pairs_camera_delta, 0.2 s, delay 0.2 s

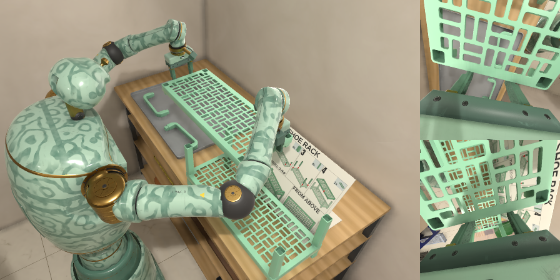R 190 44 1004, 10 71 70, 83 -45 33, 70. L -115 -268 1343, 8 68 73, -83 45 -33, 70. Base. Camera 1825, -1 -73 -68

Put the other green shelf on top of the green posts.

R: position x=-9 y=-8 z=+8 rotation rx=+0.9 ry=-0.4 rz=+1.2 | L: position x=+6 y=+7 z=-10 rotation rx=-1.2 ry=+0.5 rz=-0.6 | base forward=+0 left=-3 turn_left=+0.0
